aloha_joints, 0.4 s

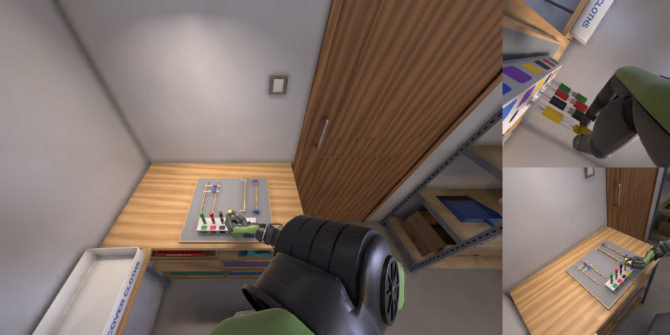R joints -34 32 103 25 -63, 399 -293 130, 95 -32 -3, 32 95 0, 4, tips 15 32 125, 16 59 126, 7 43 72, -10 40 64. Torso joints 800. Base. Head -51 44. Camera 102 -64 760, 45 -56 -69, -78 -63 0
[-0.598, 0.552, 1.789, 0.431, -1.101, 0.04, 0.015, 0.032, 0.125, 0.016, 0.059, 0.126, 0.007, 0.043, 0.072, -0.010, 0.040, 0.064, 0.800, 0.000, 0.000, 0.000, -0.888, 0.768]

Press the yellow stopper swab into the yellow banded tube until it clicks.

[-0.591, 0.529, 1.775, 0.432, -1.116, 0.00, 0.015, 0.035, 0.124, 0.016, 0.056, 0.125, 0.007, 0.043, 0.072, -0.010, 0.040, 0.064, 0.800, 0.000, 0.000, 0.000, -0.888, 0.768]
